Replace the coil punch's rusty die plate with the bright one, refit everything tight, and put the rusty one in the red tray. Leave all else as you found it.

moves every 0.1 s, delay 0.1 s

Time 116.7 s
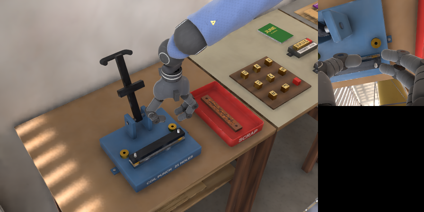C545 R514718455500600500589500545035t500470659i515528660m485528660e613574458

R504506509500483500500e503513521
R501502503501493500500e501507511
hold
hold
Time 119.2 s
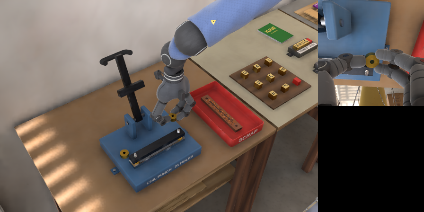C545 R515720455499600500581500559015t500480657i515517660m485517660e614580467

Rm500490495
Rt500509496i500490495m500491495
R501499497t500508496i500491495
R505499490
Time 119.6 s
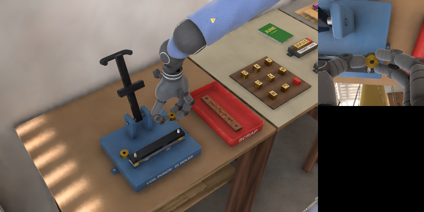C545 R514719455500600500581500559015t500480657i515517660m485517660e614580467

R509499483
R512500478
R512501477
R508504485
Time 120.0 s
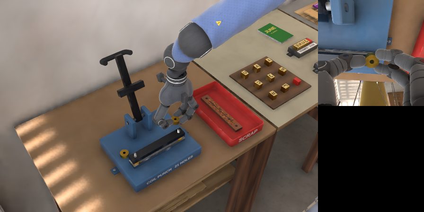C545 R519720448499600500581500559015t500480657i515517660m485517660e617579466

R503507494
R500509499
R499510499t500506497i500493496m500493496e493505502
R500507499t500502499i500497499m500498499
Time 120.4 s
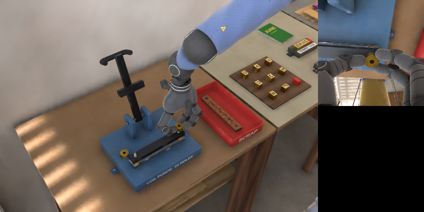C545 R520723446500600500581500559015t500480657i515517660m485517659e615580467

R500504499500497500500t500499500i500501500m500501500
R500500499500479500500t500498500i500503500m500502500
R500499499500460500500t500498499i500504500m500504500
R500499498500451500500t500497499i500505500m500505500e497489483
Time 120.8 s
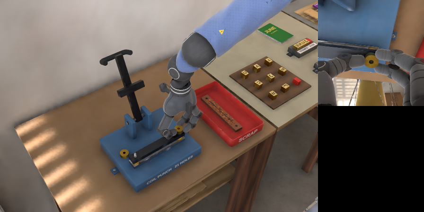C545 R520725446500600500567500574019t500477658i515518660m485519660e614579465

R500499498500449501500t500496500i500505500m500506500
R501498498500449501500t500496501
R501498499500449500500t500499501e496489482
R500498499500449500500t500507501i500495500m500496500
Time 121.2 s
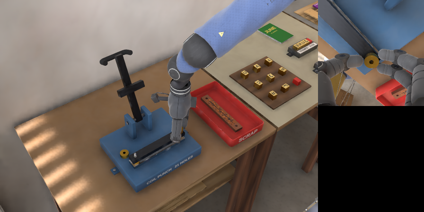C545 R520725446500600500498500600029t500473658i515523660m485524660e613573457

R500499499500449501500i500495500
R500499499500455501500e496492484
R500499500500475500500t500499500i500496500m500496500
R500499500500492500500t500499499i500500501m500500501
